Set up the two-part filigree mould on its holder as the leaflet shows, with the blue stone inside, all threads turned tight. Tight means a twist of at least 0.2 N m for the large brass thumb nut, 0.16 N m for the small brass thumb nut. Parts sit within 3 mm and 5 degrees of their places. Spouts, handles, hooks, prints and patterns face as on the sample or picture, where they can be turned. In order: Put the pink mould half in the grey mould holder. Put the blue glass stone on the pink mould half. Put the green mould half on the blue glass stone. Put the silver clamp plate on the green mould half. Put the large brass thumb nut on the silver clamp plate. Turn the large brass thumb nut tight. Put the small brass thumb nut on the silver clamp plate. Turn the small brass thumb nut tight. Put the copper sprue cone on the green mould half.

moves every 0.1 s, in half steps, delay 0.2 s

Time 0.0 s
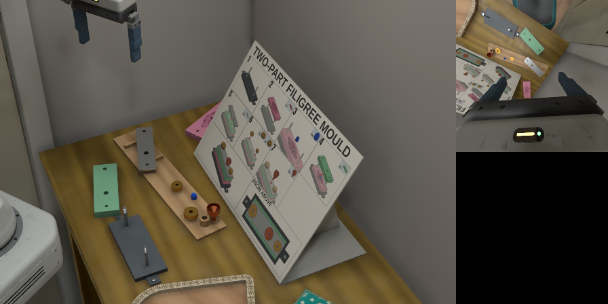C540 R444690553500600500414500551110e385604487

hold
B496500500
B485500500
B472500500
B463500500
B461500500
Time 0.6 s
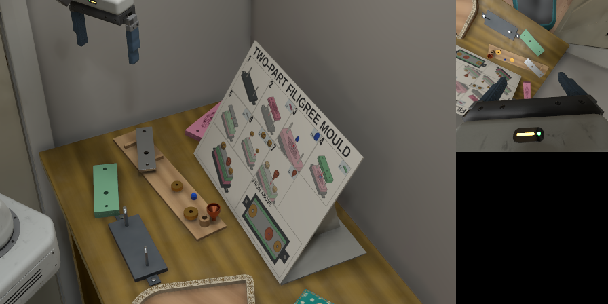C540 R442691551499600500414500551110e384604485

B465500500
B476500500
hold
hold
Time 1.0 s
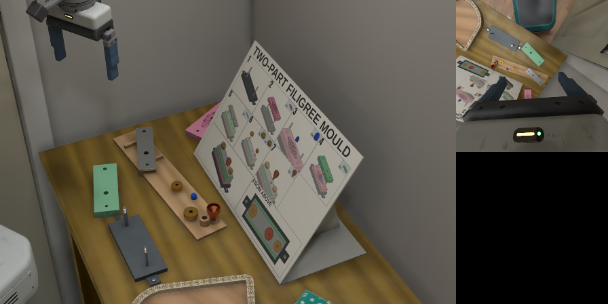C540 R434690538500600500414500551110e377604473

hold
hold
hold
hold
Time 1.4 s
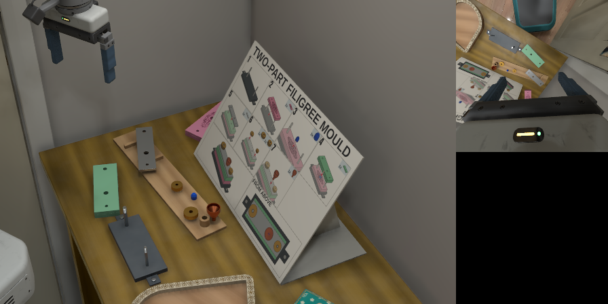C540 R434690537500600500414500551110e375604471

hold
hold
R509510512500500500460
R522524526500500500460
R539542547500500500460
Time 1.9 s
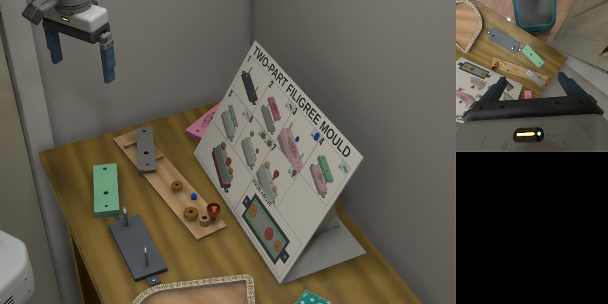C540 R434690537500600500414500551110e375604471

R550554560500502500460
R557564571500502500463
R560568575500504500500
R560568575
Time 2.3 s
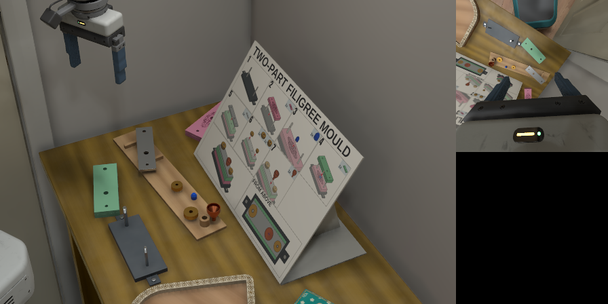C540 R440697545499600500415500552090e384605480

R560568577502504500500
R560568577
R562568576502504498500
R562568576
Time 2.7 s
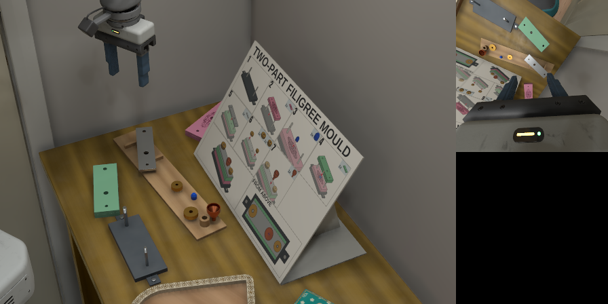C540 R452711560499600500416499554062e399610498

R564568576502504498500
R566568573500504500500
R569568571
R570568566502504500500
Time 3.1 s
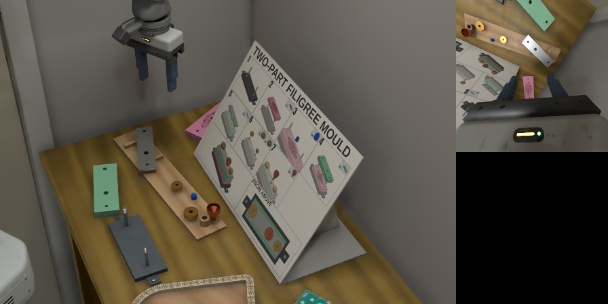C540 R464725576500600500417500556062e412621514

R574568563
R577568559502504498500
R576572555
R561580544
